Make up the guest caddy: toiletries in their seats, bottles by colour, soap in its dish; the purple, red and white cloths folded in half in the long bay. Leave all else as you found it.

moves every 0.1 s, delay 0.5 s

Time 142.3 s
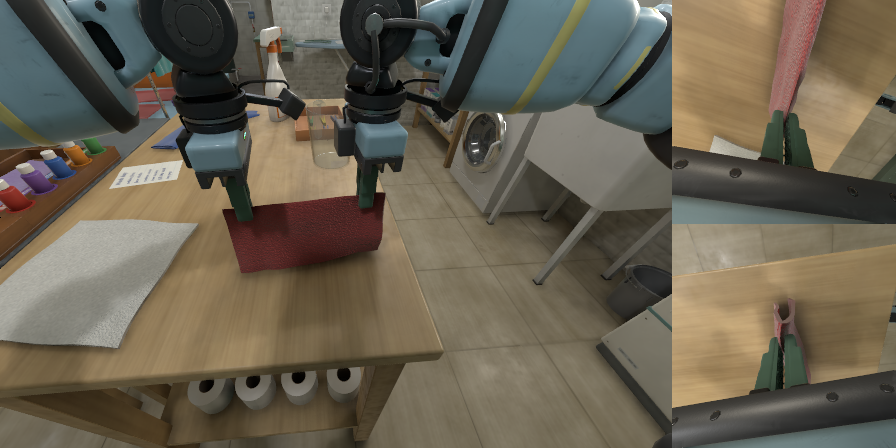C542 R512559327500600501517501402005e582517298 L468558318500600500518500402004e407520274 E491542

R496482488500501500500 L496481490500501500500
R497483487 L497483489
R497483488500501500500 L497483489
R497483488 L497483490499501500500e498490494
R497485489500501500500 L497485491e499489494
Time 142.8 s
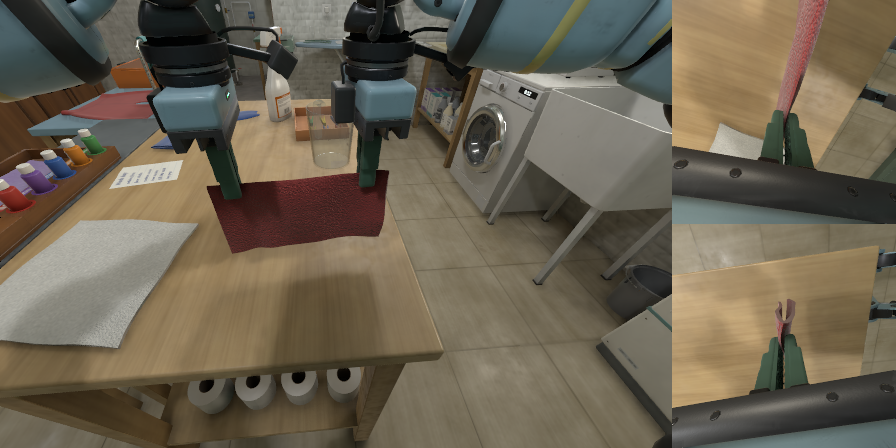C542 R512548323500600501517501401005e581511296 L467548316500600500517500402004e407515272 E491542

R498488492 L498488494500501500500
R499492495 L499493496
L499496498
hold
hold
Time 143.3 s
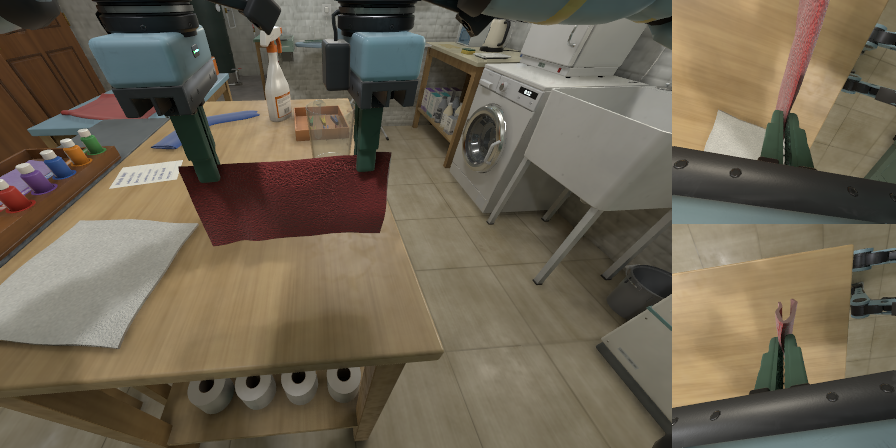C542 R510538317501600501516501401005e579505293 L465538310501600500516500401004e405510269 E491542

hold
hold
hold
hold
hold
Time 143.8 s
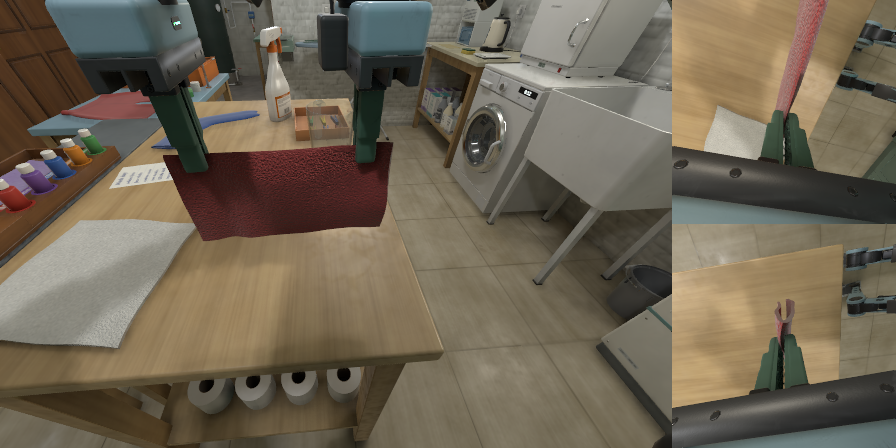C542 R509535314500600501515501401005e579503292 L465534308501600500515500401004e405508268 E491542

hold
hold
B500501500
B499503499
B499505498
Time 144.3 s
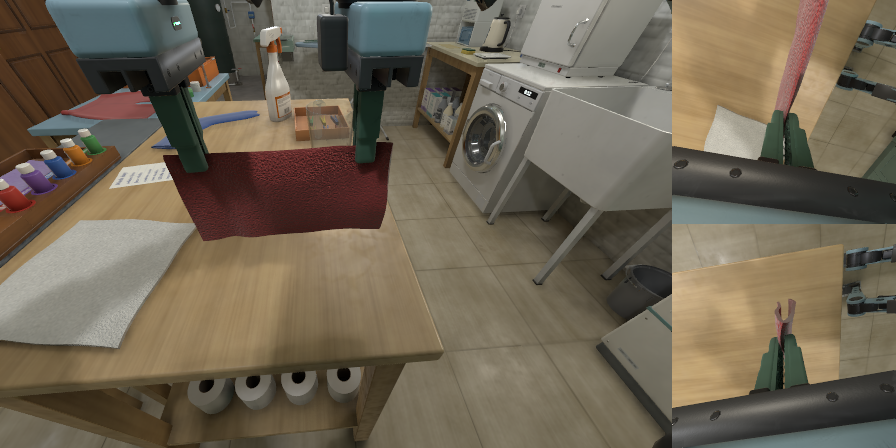C542 R509535314500600501515501401005e578503292 L465534308500600500515500401004e405508268 E491542

B498506497
B498508496
B498509495
B497511494
B496513494
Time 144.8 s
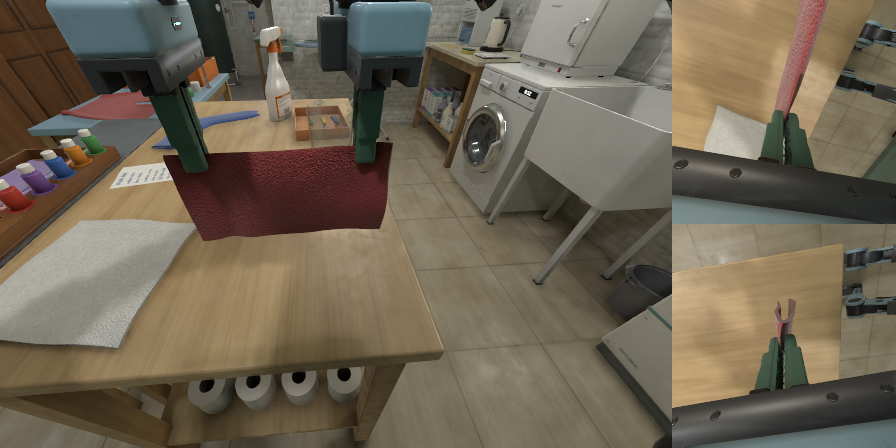C542 R509535314500600501515501401005e578503292 L465534308500600500515500401004e405508268 E491542

B496514493
B496515492
B496517491
B496519491
B495520490
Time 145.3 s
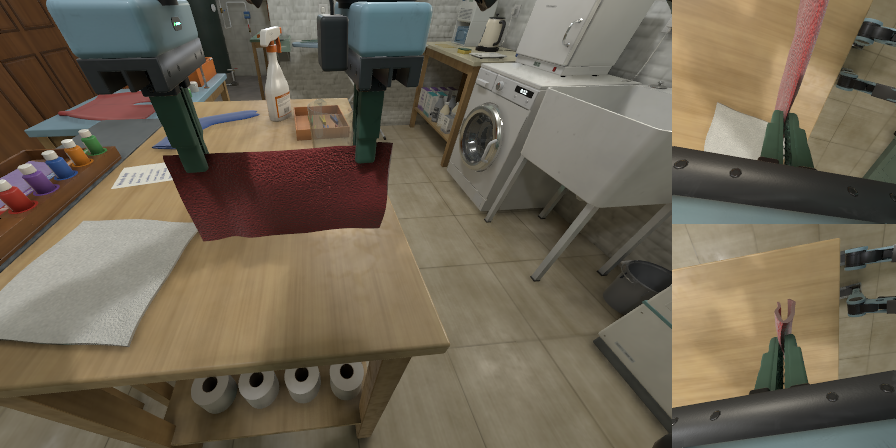C542 R509535314500600501515501401005e578503292 L465534308500600500515500401004e405508268 E491542

B494522489
R500500500500501500500 B494523488
B494524488
R500500500 B494526488
B493527487
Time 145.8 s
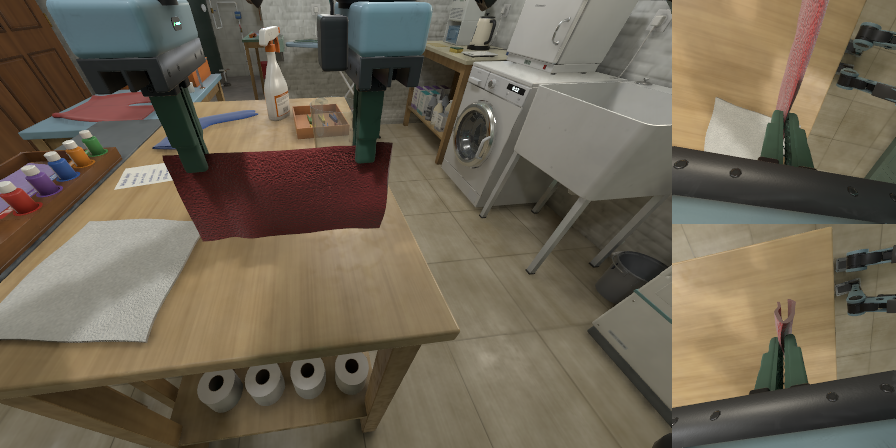C542 R509535314500600501515501401005e578503292 L465534308500600500515500401004e405508268 E491542

B493528486
B493529485
B492530485
B492532484
B492533484
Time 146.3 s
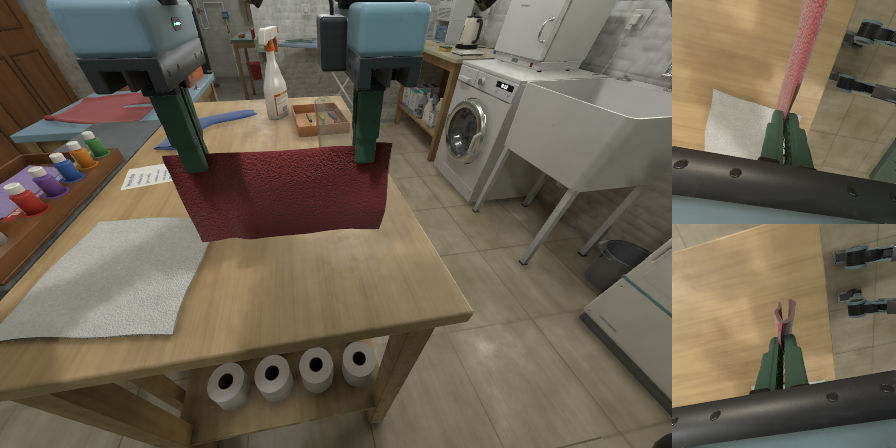C542 R509535314500600501515501401005e578503292 L465534308500600500515500401004e405508268 E491542

B492534483
B491534483
B491535482
B491536482
B491537481
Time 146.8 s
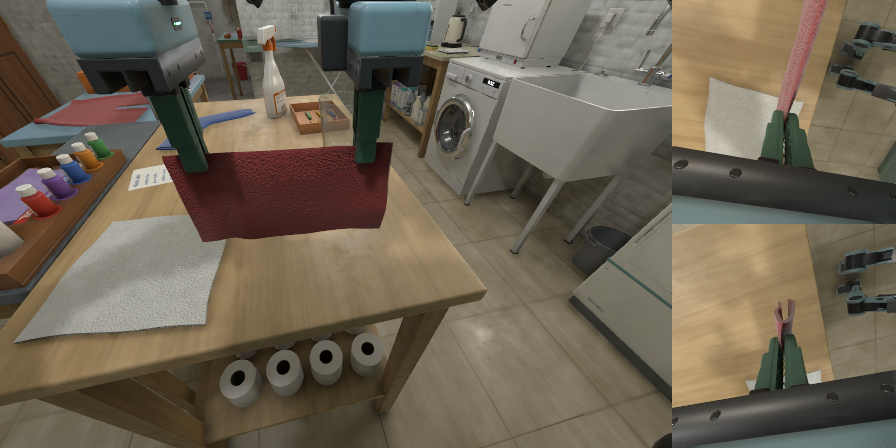C542 R509535314500600501515501401005e578503292 L465534308500600500515500401004e405508268 E491542

B491538481
B491539481
B490539481
B490539480
B490540480
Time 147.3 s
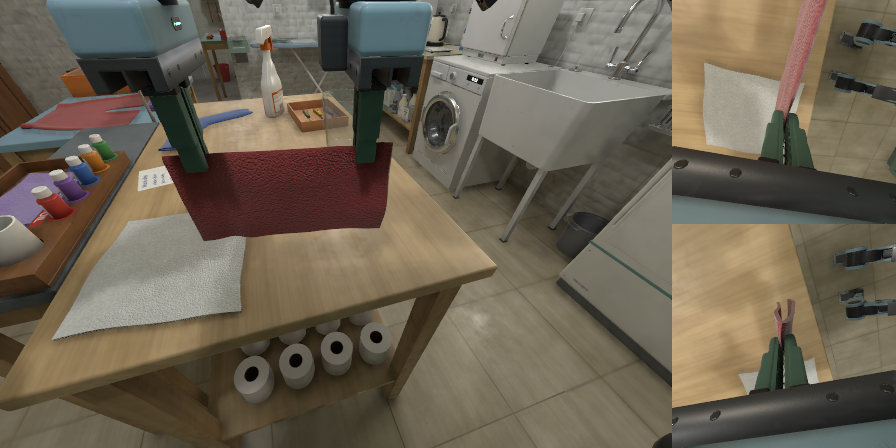C542 R509535314500600501515501401005e578503292 L465534308500600500515500401004e405508268 E491542

B490541480
B490540480
B490541480
B490541480
B490541479
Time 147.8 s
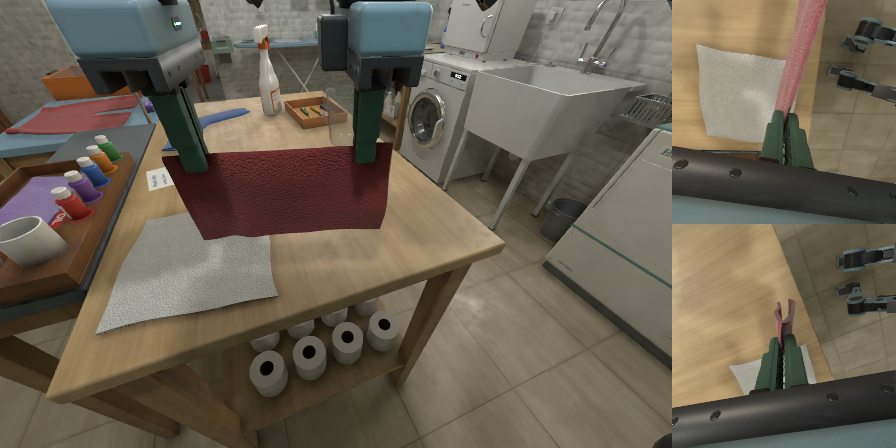C542 R509535314500600501515501401005e579503292 L465534308500600500515500401004e405508268 E491542

B490541479
B490541479
B490541480
B490542480
B490541480
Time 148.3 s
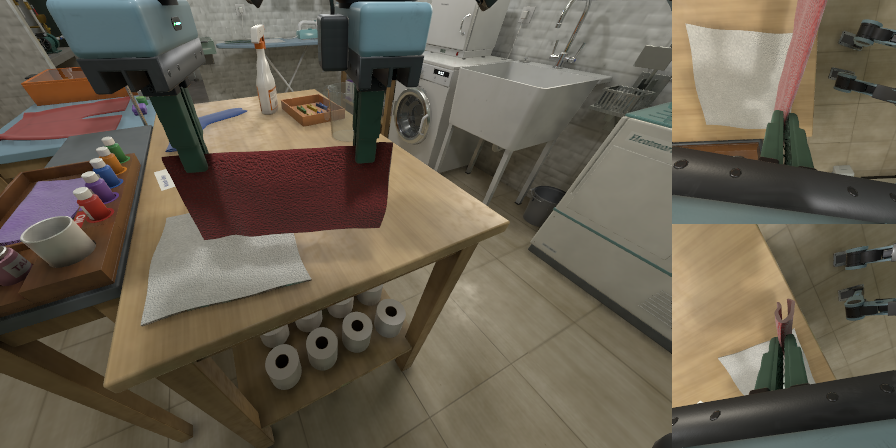C542 R509535314500600501515501401005e579503292 L465534308500600500515500401004e405508268 E491542

B490541480
B490540480
B491540480
B491539480
B490539480
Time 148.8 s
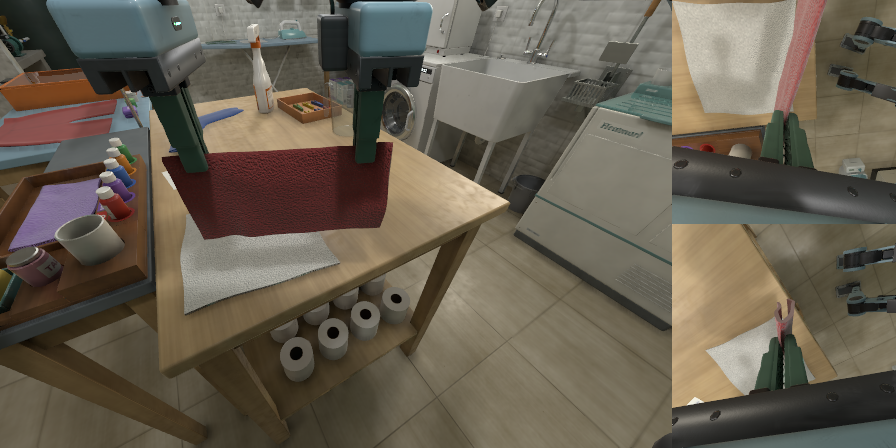C542 R509535314500600501515501401005e579503292 L465534308500600500515500401004e405508268 E491542

B490538481
B491538481
B491537482
B491536482
B491535483
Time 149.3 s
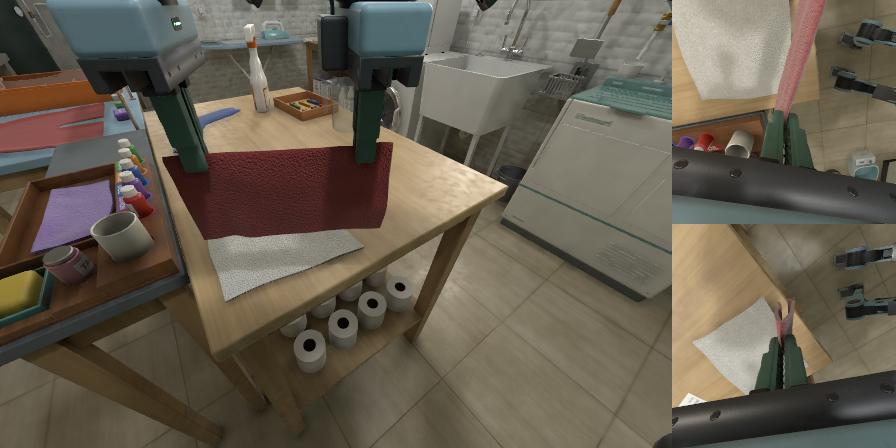C542 R509535314500600501515501401005e579503292 L465534308500600500515500401004e405508268 E491542

B492534483
B492533483
B492533483
R500500500 B492532484
B492530485
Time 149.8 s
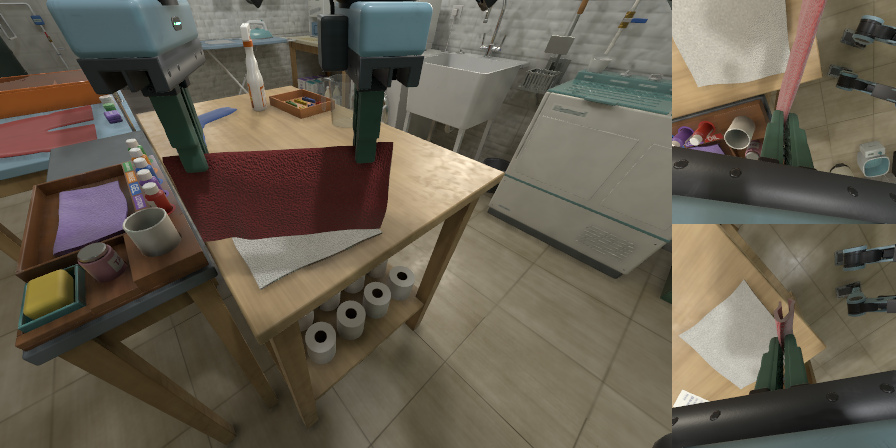C542 R509535314500600501515501401005e579503292 L465534308501600500515500401004e405508268 E491542

B493529486
B493528486
B493527487
B494525488
B494524488
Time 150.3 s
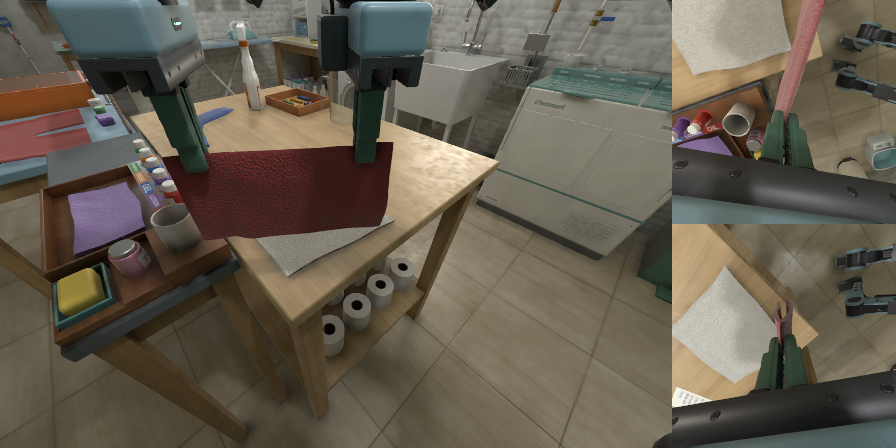C542 R509535314500600501515501401005e579503292 L465534308500600500515500401004e405508268 E491542

B494523488
B494522489
B495520490
B496518491
B496517492
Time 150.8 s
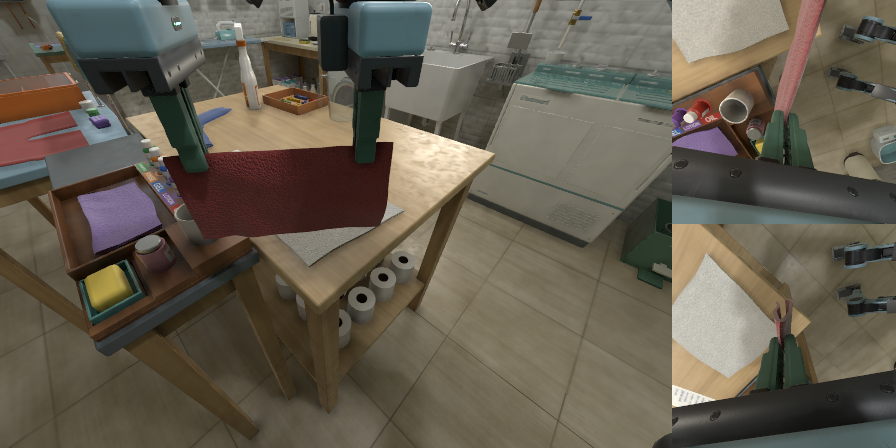C542 R509535314500600501515501401005e579503292 L465534308501600500515500401004e405508268 E491542

B496515492
B496514493
B497512494
B497511495
B498509495
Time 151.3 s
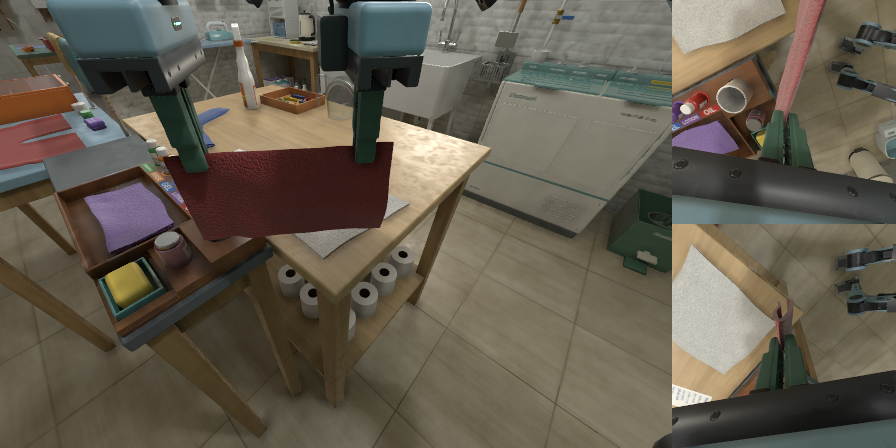C542 R509535314500600501515501401005e579503292 L465534308501600500515500401004e405508268 E491542

B498508496
B498506497
B499504498
B499502499
hold
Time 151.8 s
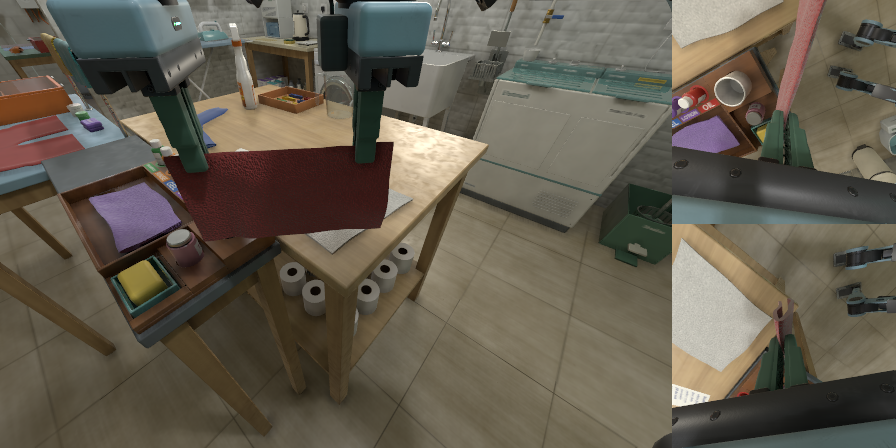C542 R509535314500600501515501401005e579503292 L465534308501600500515500401004e405508268 E491542

B500501499
B501503498
B500505497
B500506497
B500508496
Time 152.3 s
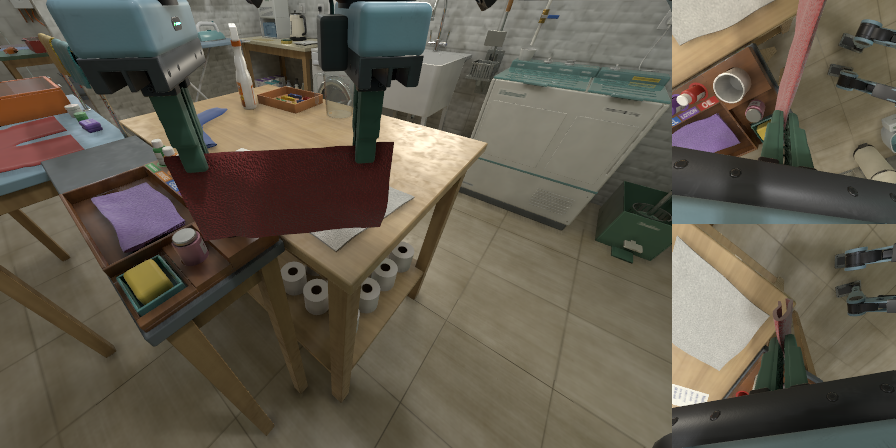C542 R509535314500600501515501401005e579503292 L465534308501600500515500401004e405508268 E491542

B501510494
B501512493
B501513492
B500515491
B500517490
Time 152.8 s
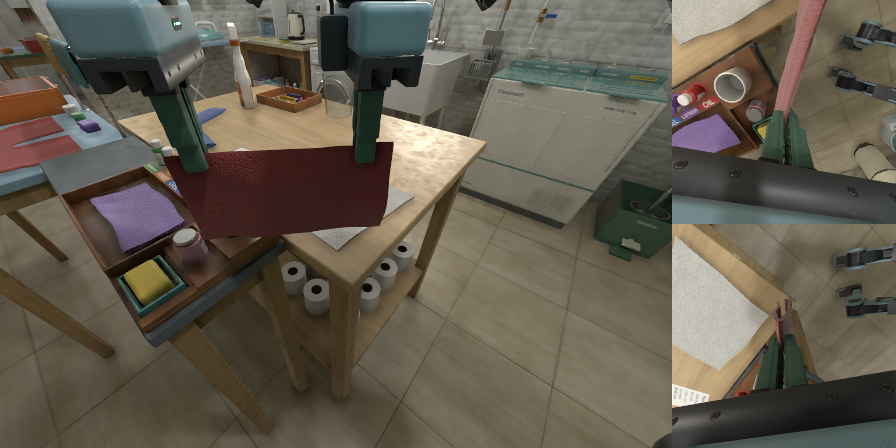C542 R509535314500600501515501401005e579503292 L465534308501600500515500401004e405508268 E491542

B501518489
B501519488
B501521487
B501523486
B502525485
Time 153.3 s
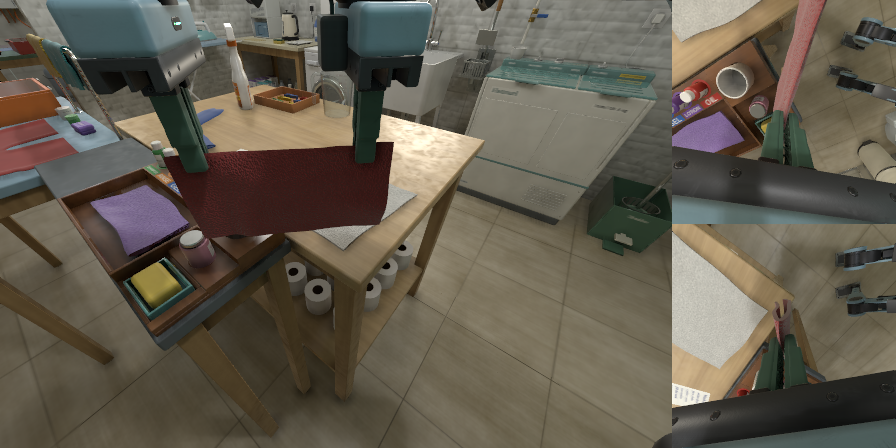C542 R509535314500600501515501401005e578503292 L465534308500600500515500401004e405508268 E491542

B502526485
B501527484
B501528483
B502530482
B502531482
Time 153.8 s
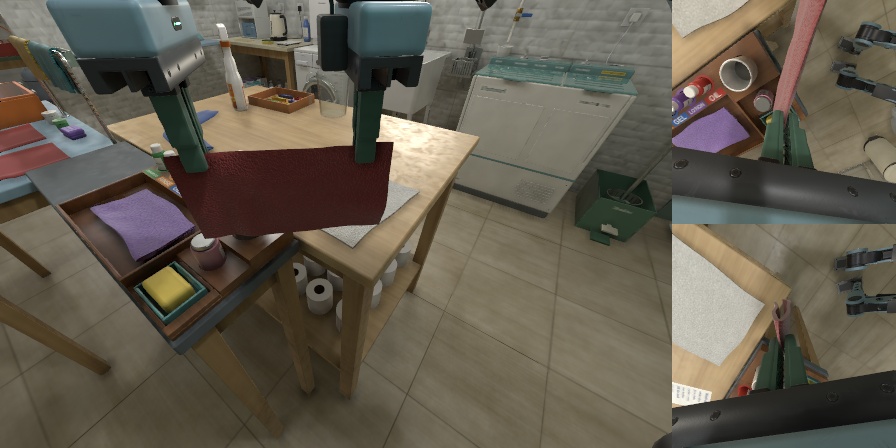C542 R509535314500600501515501401005e578503292 L465534308500600500515500401004e405508268 E491542

B502532481
B502533480
B502534479
B502535479
B502536478
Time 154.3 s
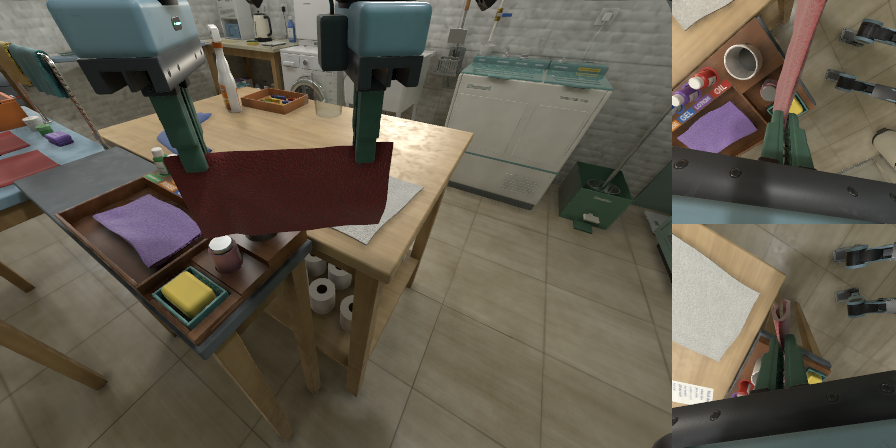C542 R509535314500600501515501401005e578503292 L465534308500600500515500401004e405508268 E491542

B502537478
B502538477
B502539477
B502539477
B502539476
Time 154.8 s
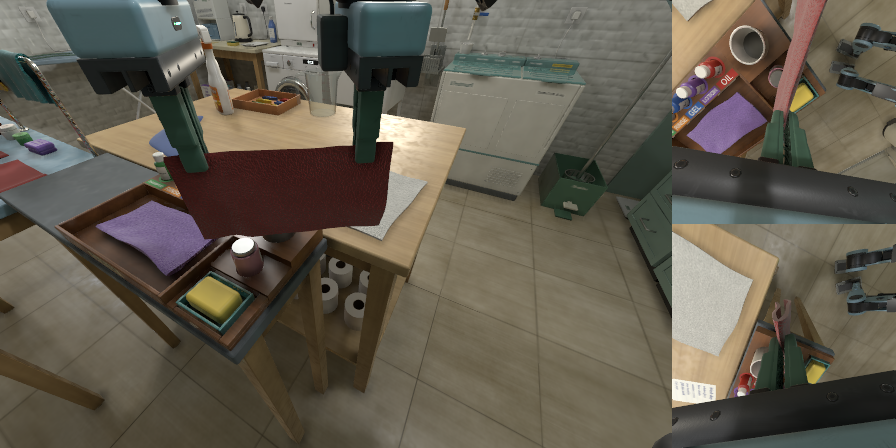C542 R509535314500600501515501401005e578503292 L465534308500600500515500401004e405508268 E491542

B503539476
B503540476
B503541476
B502541476
B502541475
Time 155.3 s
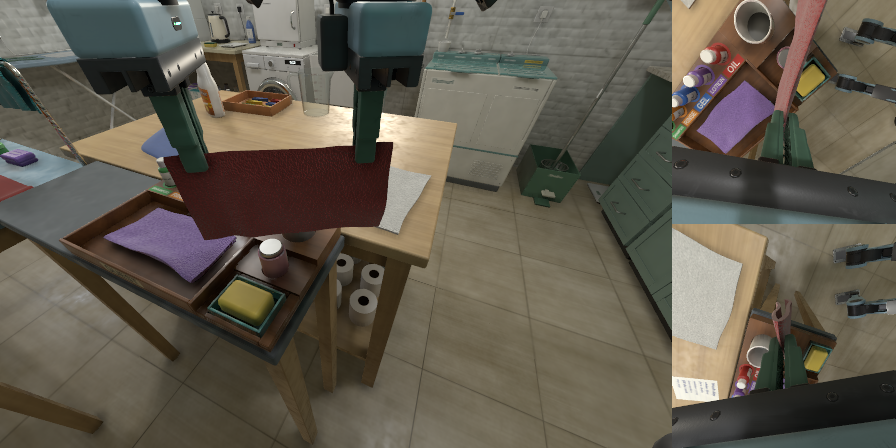C542 R509535314500600501515501401005e579503292 L465534308500600500515500401004e405508268 E491542

B502541475
B503541475
B503541476
B502540476
B502540476
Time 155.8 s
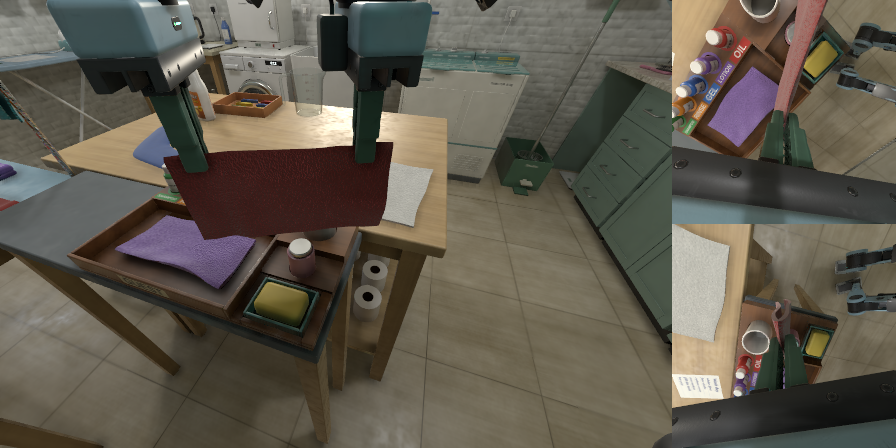C542 R509535314500600501515501401005e579503292 L465534308501600500515500401004e405508268 E491542

B502540476
B503540476
B503539476
B502538477
B502537478
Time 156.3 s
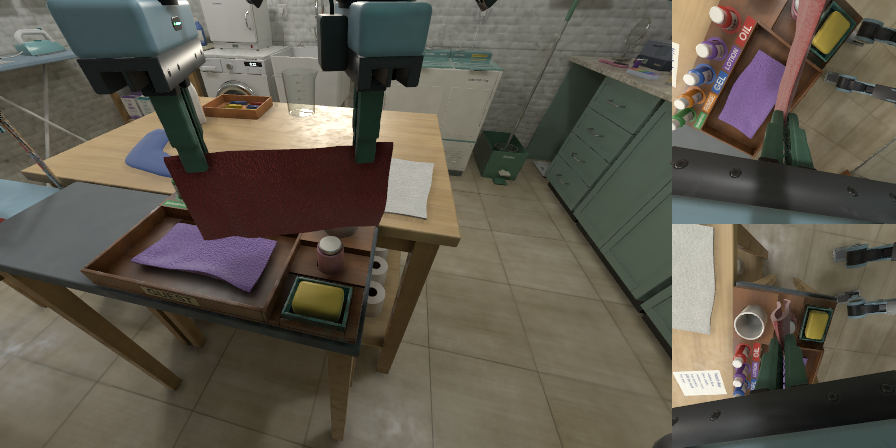C542 R509535314500600501515501401005e579503292 L465534308501600500515500401004e405508268 E491542

B502537478
B502536478
B502535479
B502534480
B502534480
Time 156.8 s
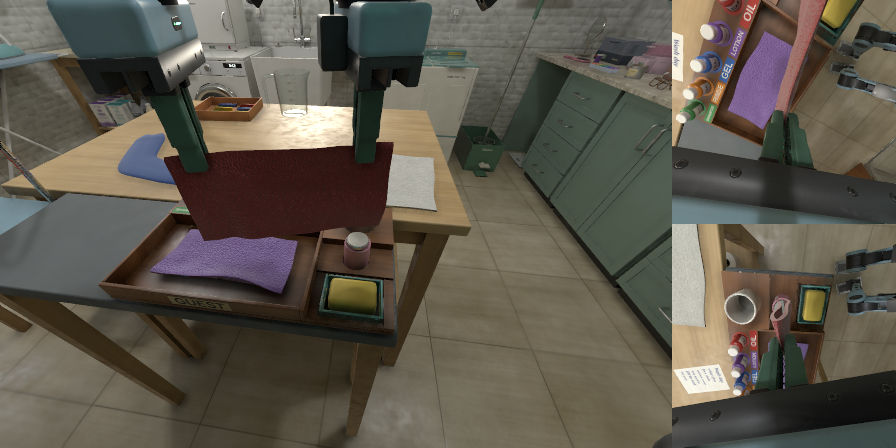C542 R509535314500600501515501401005e579503292 L465534308501600500515500401004e405508268 E491542

B502533480
B502531481
B502530482
B501529483
B501527484
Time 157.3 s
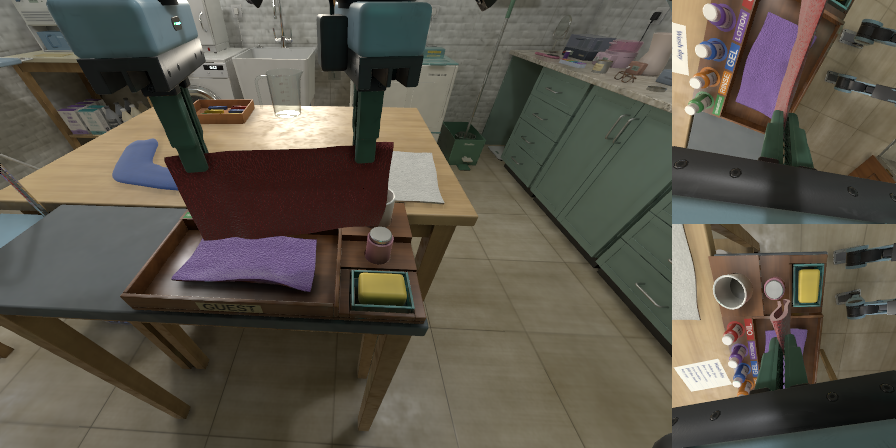C542 R509535314500600501515501401005e578503292 L465534308501600500515500401004e405508268 E491542

B501526484
B502525485
B502523486
B501521487
B501520488
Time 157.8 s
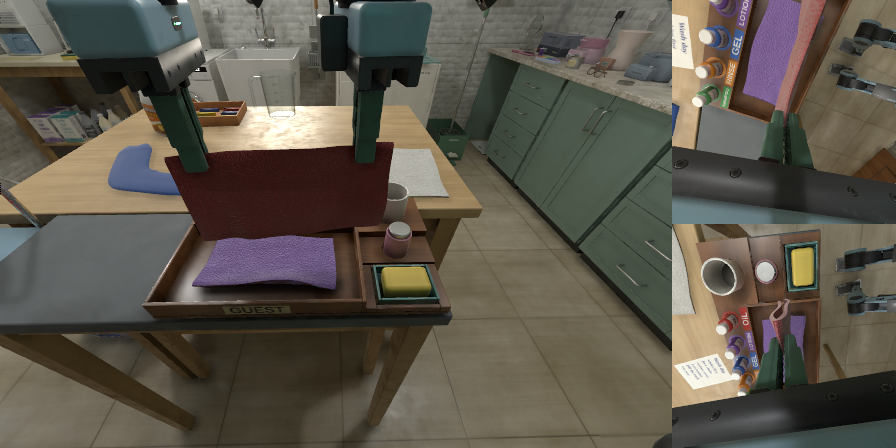C542 R509535314500600501515501401005e578503292 L465534308501600500515500401004e405508268 E491542

B501518489
B501517490
B500515491
B500514492
B500512493
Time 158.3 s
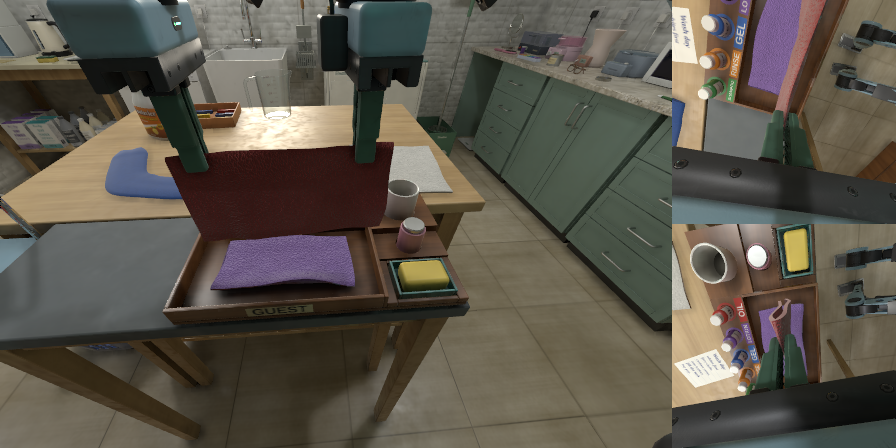C542 R509535314500600501515500401005e579503292 L465534308501600500515500401004e405508268 E491542

B501510494
B501508495
B500506496
B500505497
hold
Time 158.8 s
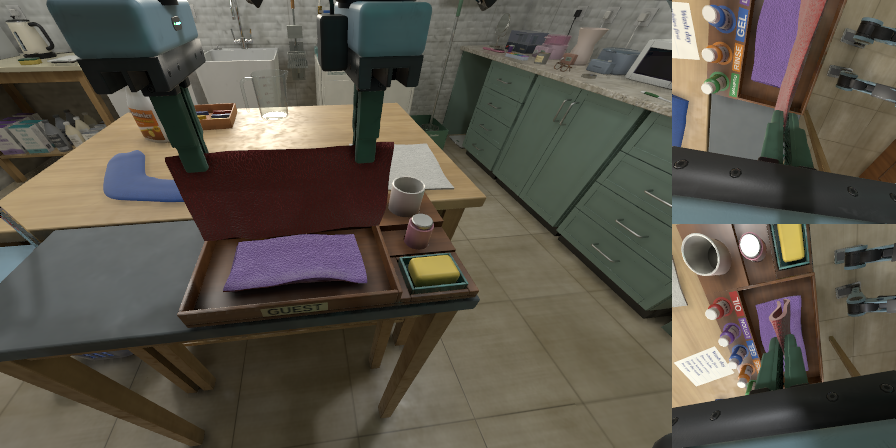C542 R509535314500600501515501401005e579503292 L465534308501600500515500401004e405508268 E491542

hold
hold
hold
hold
hold
